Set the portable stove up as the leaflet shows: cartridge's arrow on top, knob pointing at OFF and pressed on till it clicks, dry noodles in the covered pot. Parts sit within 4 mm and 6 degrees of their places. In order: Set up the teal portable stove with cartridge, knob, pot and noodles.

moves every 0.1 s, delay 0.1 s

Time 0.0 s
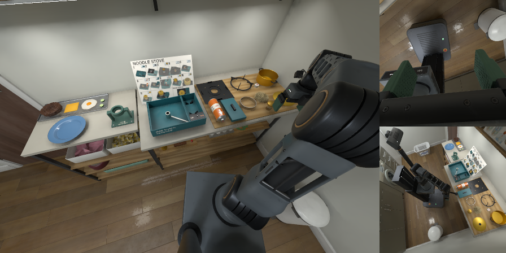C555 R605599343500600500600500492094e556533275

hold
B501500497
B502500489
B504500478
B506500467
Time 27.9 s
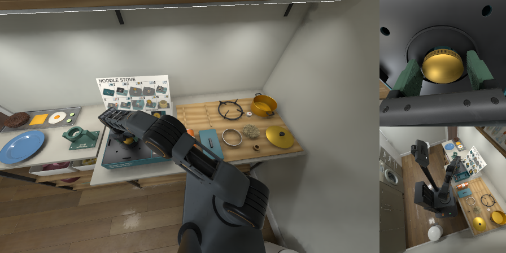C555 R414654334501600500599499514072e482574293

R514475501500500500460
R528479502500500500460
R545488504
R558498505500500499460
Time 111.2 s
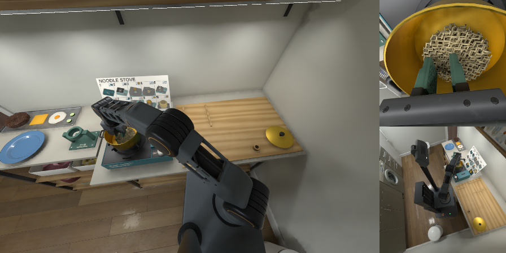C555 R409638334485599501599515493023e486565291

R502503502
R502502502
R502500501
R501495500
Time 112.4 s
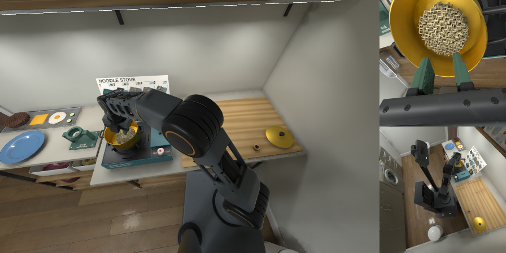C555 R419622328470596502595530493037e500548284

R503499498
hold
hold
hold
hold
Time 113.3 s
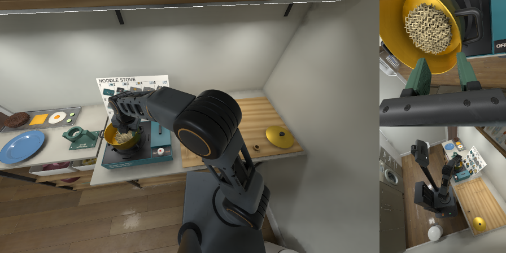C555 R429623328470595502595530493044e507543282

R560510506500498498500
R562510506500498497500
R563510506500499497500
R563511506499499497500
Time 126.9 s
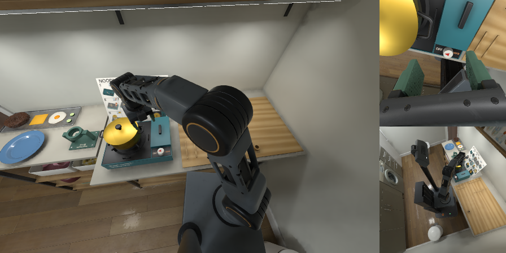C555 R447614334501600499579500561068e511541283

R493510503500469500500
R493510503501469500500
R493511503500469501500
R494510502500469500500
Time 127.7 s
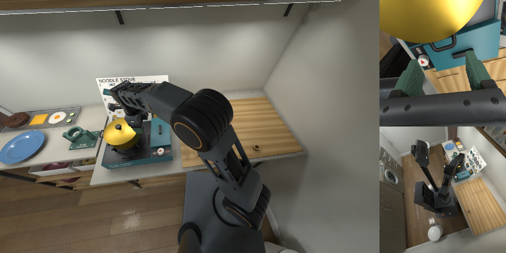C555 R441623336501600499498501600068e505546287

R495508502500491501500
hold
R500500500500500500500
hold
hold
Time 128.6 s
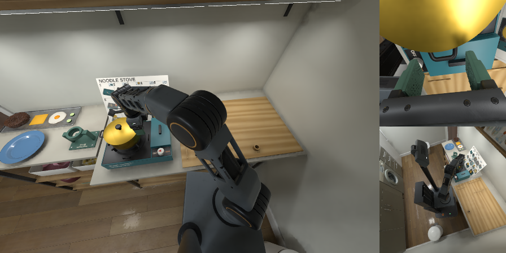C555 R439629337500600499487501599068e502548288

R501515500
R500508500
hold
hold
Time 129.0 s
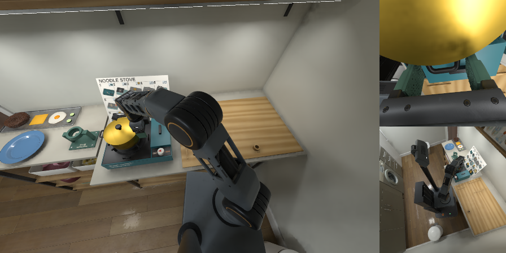C555 R439634337500600499487501599068e501550289

R501499500500500500496
hold
R500500500
hold
R500500500500500500496
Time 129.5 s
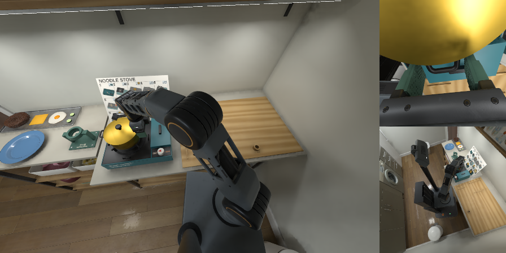C555 R439634337500600499487501599064e501550290

hold
R500500500500500500496
hold
R500500500500500500496
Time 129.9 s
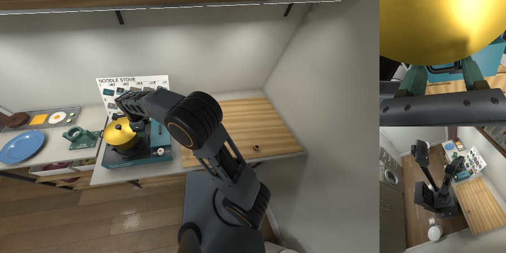C555 R439634337500600499487501599056e501550290

hold
R500500500500500500496
hold
R500500500500500500496
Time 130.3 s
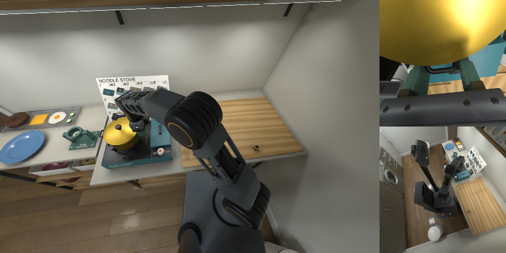C555 R439634337500600499487501599049e501550290

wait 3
R500500501
R500500502
R500500503
R500500502500500500500
R500500501
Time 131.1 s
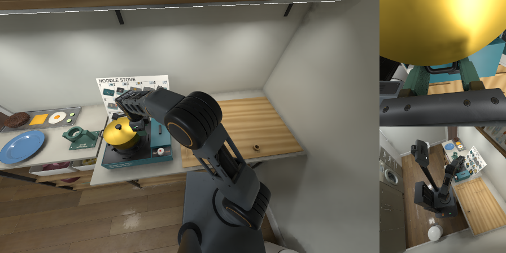C555 R439634338500600499486501599048e501550290

hold
hold
R499500501
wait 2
R500500501
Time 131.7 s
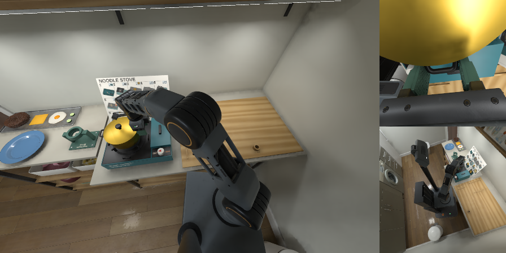C555 R439634338500600499486501599048e500551290

hold
hold
R500500500500500500520
hold
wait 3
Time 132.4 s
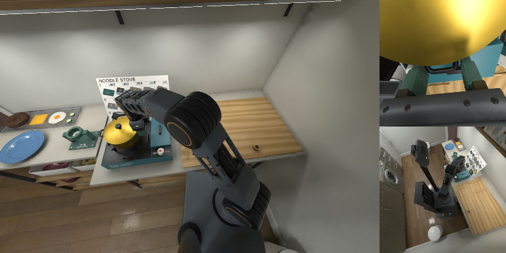C555 R439634338500600499486501599057e500551290

hold
R500498500
R501490500
R502480500
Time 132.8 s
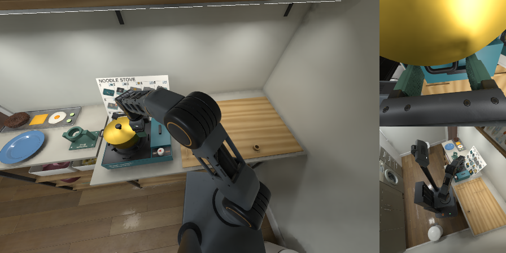C555 R439634338501600499486501599068e500551290

R507470501
R512463502500500500526
R518460502
R521464502
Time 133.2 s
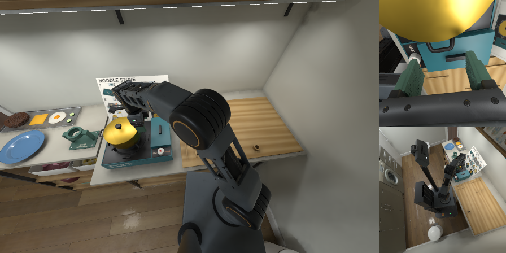C555 R442621339500600499486501599068e505546288

R518473503
R513481502
R507491501
hold
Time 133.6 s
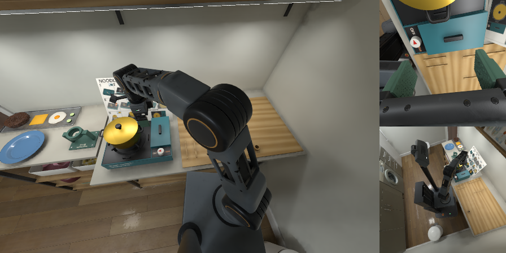C555 R449609340500600499486501599094e512541285

R500500500
R500500500
hold
hold
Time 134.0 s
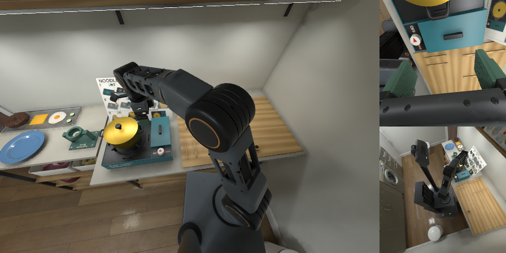C555 R450608340500600499486501599094e512541284

hold
hold
hold
hold
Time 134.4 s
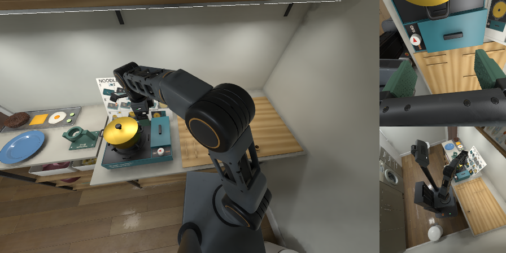C555 R450608340500600499486501599094e512541284

done
